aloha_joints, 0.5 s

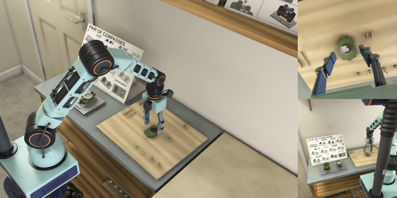R joints 35 34 27 105 -21 46 3, 502 -114 61, 0 0 -100, 0 -100 0, 74. Torso joints 352. Base. Camera -271 -859 1147, 53 54 -65, 72 -69 2
[0.605, 0.590, 0.476, 1.826, -0.364, 0.809, 0.056, 0.54, 0.352, 0.000, 0.000, 0.000]

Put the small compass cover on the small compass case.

[0.588, 0.621, 0.457, 1.833, -0.382, 0.771, 0.072, 0.46, 0.352, 0.000, 0.000, 0.000]
